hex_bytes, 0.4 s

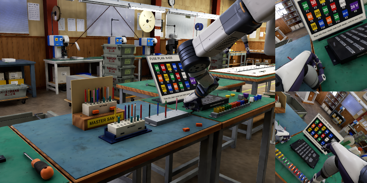R 547 51 1380, 0 100 0, -80 0 59, 96, tips 15 -12 123, 21 106 124, 4 106 125, -13 107 122, -28 104 102. L 305 364 1263, 19 95 24, 71 3 -71, 0, tips 18 -37 106, 19 -52 108, 6 -44 65, -10 -42 59, -22 -41 53. Base. Camera 372, 0 20 98, 100 -2 0

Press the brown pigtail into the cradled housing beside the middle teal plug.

80080080080080080000080080080080080080080080080080080080080080080079680B7EA800800800FFF800800800800800800800800800800800800800800800800800800
